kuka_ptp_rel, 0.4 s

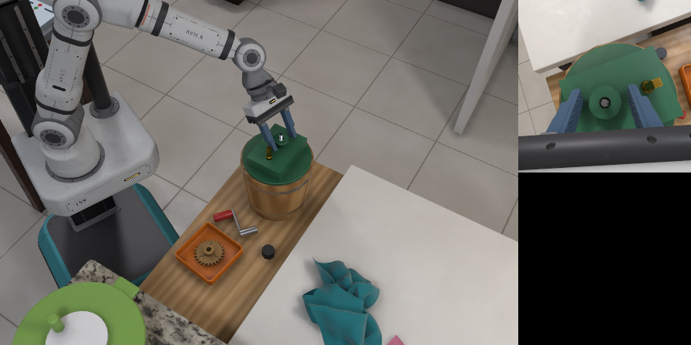R joints -55 18 101 -34 44 -111, 462 428 227, 52 7 -85, 14 -99 0, 53. Torso joints 380. Camera 1208 -97 1306, -51 31 -80, 55 84 -2

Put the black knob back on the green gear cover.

PTP_REL {A1 0.04, A2 -0.82, A3 -1.81, A4 1.62, A5 2.59, A6 -2.41}
GRIP(42.3)
